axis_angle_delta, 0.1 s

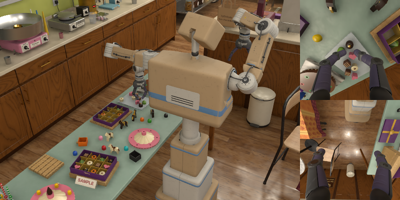R 386 -139 426, 0 0 -100, 0 100 0, 126, tips 0 -74 146, 0 74 147. L 203 483 83, -1 0 -100, -78 63 1, 18, tips 0 18 146, 0 -17 147. Base. Camera -1415 -617 1298, 71 45 -54, 52 -85 -3

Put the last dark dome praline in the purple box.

right position: 0.0 0.0 0.0; rotation: 0.85 -0.51 -0.13 0.1
left position: 0.2 -0.1 -2.2; rotation: -0.06 -0.32 -0.95 0.5; gripper: 1.8; thumb: 0.0 0.0 0.0; index: 0.0 0.0 0.0
base: 0.0 0.0 0.0
